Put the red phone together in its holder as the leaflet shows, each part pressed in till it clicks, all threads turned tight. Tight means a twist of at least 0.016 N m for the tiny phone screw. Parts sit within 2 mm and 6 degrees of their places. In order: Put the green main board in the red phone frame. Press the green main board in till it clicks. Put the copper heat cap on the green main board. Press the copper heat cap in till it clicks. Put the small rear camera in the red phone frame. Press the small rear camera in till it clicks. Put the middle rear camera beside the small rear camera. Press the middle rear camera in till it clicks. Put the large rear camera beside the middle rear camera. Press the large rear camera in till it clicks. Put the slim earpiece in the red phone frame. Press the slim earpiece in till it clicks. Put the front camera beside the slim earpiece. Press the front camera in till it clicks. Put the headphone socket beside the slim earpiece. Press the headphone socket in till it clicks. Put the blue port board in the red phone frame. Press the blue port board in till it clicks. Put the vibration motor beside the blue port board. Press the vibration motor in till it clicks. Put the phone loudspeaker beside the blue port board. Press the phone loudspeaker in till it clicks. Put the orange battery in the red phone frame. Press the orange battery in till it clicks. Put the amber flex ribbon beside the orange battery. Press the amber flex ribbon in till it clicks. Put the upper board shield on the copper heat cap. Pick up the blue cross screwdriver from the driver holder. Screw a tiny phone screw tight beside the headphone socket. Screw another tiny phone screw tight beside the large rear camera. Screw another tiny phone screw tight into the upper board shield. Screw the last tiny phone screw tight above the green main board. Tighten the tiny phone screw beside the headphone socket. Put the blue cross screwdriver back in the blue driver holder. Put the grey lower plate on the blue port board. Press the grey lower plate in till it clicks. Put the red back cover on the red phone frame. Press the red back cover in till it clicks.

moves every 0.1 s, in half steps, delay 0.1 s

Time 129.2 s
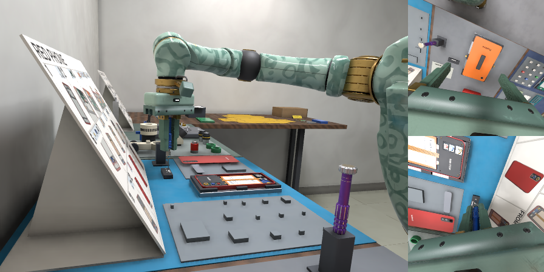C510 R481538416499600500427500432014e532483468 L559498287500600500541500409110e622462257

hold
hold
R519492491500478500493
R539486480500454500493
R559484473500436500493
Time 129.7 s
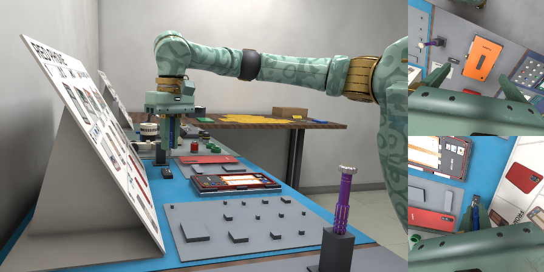C510 R483537416499600500431500427014e532483468 L558499287500600500541500409110e622462257

R566488470500424500500
R561496473500430500500
R549502477500446500500
R528504488500470498500
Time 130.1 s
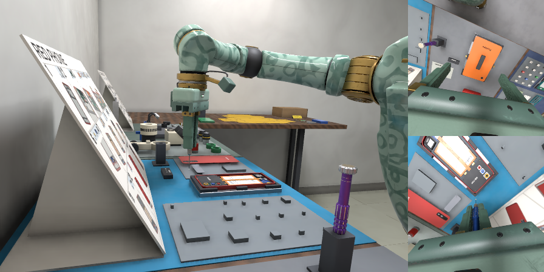C510 R495535409499600500476500403013e534481470 L559499287500600500541500409110e622462257

hold
R502498500500498500500
hold
hold
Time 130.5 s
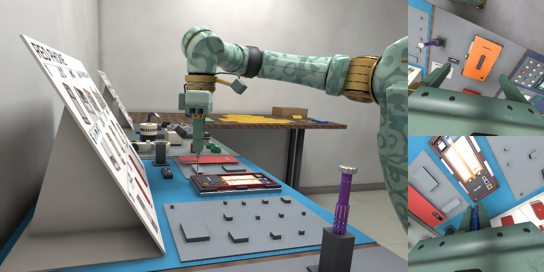C510 R499536408499600500489500401013e534481470 L558499287500600500541500409110e622462257

hold
hold
Re502482498
Re503466495
Re505458493
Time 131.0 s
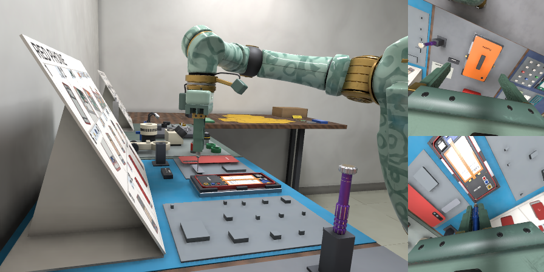C510 R499536408499600500489500401013e534479470 L558499287500600500541500409110e622462257

Re507456493
R500498502e508454489 Le500500500
Re508454485
Re510452484
